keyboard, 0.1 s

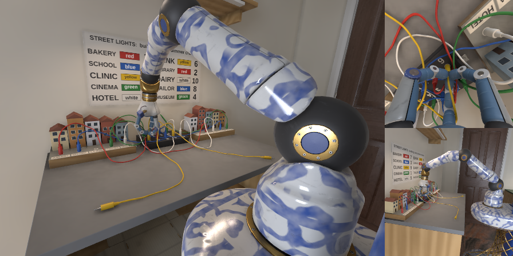R -180 221 732, -7 99 11, -80 -12 59, 2, tips 0 -10 133, 6 4 134, -7 5 133. Base. Camera 279, 1 25 97, 100 -4 0

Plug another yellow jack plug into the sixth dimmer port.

> r2 x2 thumb 0 -11 5 index 13 7 9 middle -13 7 8
